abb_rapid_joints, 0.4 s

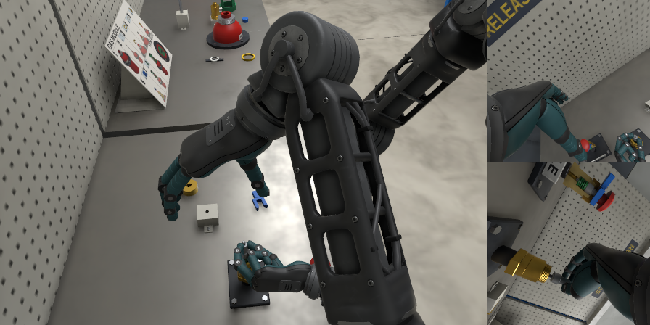R joints 27 17 -84 85 -63 -100 23, 474 -114 1009, 49 -87 0, 86 48 15, 7, tips 15 36 124, 23 57 125, 6 58 125, -10 43 56. L joints 63 10 -51 108 29 -115 60, 509 -12 1299, 0 0 -100, -100 0 0, 96, tips 15 12 123, 21 -106 124, 4 -106 125, -13 -107 122. Torso joints 544. Base. Camera 486 322 1669, -3 -73 -69, -100 8 -5
T_ROB_R: MoveAbsJ [26.8,16.5,-84.5,85.2,-62.9,-100.0,22.9], vmax, fine, tool0;
T_ROB_R: g_MoveTo 7.2;
T_ROB_R: Set_thumb [14.5,35.5,124.0];
T_ROB_R: Set_index [23.4,57.4,125.2];
T_ROB_R: Set_middle [6.2,58.0,124.7];
T_ROB_R: Set_ring [-10.1,42.9,55.6];
T_ROB_L: MoveAbsJ [62.8,9.8,-51.2,108.4,28.8,-115.2,59.8], vmax, fine, tool0;
T_ROB_L: g_MoveTo 96.0;
T_ROB_L: Set_thumb [15.1,12.0,123.1];
T_ROB_L: Set_index [21.1,-105.7,124.2];
T_ROB_L: Set_middle [4.0,-106.2,125.3];
T_ROB_L: Set_ring [-12.5,-106.9,121.6];
Set_torso [544.4];
Set_base [0.0,0.0,0.0];

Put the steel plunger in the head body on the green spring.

T_ROB_R: MoveAbsJ [26.4,16.1,-84.5,83.7,-63.0,-99.6,24.0], vmax, fine, tool0;
T_ROB_R: g_MoveTo 0.0;
T_ROB_R: Set_thumb [16.8,57.4,115.1];
T_ROB_R: Set_index [21.5,46.5,120.2];
T_ROB_R: Set_middle [6.1,48.0,119.6];
T_ROB_R: Set_ring [-10.0,43.0,55.5];
